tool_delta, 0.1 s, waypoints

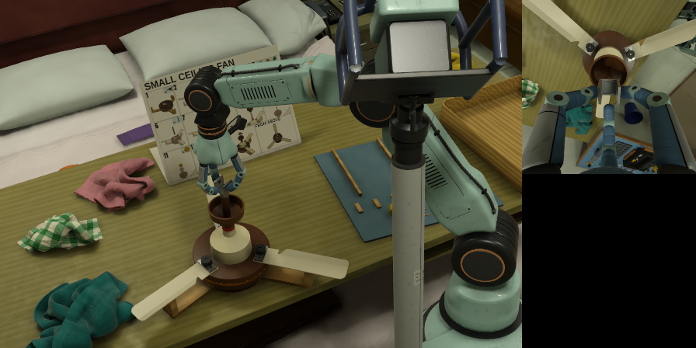R -148 1007 1140, 0 100 0, 38 0 -93, 27, tips 0 -24 146, 20 13 146, -16 9 144. Base. Camera 1290, -4 65 76, 100 6 0

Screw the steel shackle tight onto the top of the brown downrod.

R498494500500500572485t500503499i497496499m498501501 B500500500
